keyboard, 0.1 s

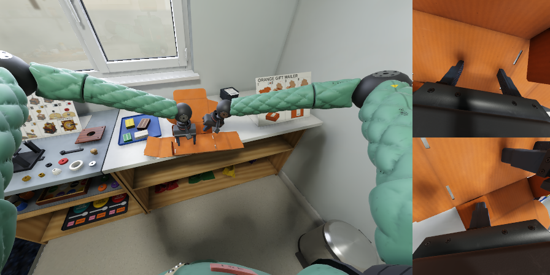R -6 525 640, -48 83 28, -87 -40 -28, 0. L -110 550 550, -1 100 7, -99 0 -14, 76. Base. Camera 1346, 0 68 73, 100 0 0

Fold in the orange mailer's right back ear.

R> d1 s1 L> x1
